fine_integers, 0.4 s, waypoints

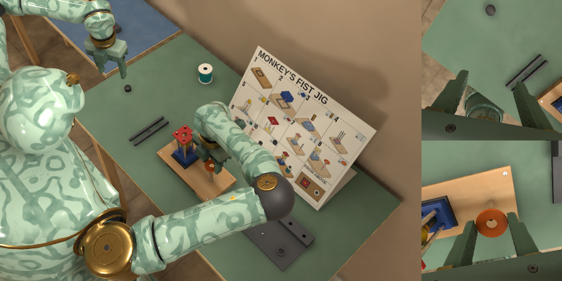R 432 -116 118, 0 0 -100, -1 -100 0, 42. L 399 292 199, 0 0 -100, 48 -88 0, 62. Base. Camera -4 -572 1158, 39 41 -83, 73 -68 1
43202,-11550,11806,31409,-132,-24,4216,39948,29181,19869,-30428,-7766,-39,6235,0,0,0

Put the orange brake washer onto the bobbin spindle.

43088,-11406,8469,31389,-128,5,3217,39954,29195,19865,-30418,-7780,-52,6294,0,-1,0
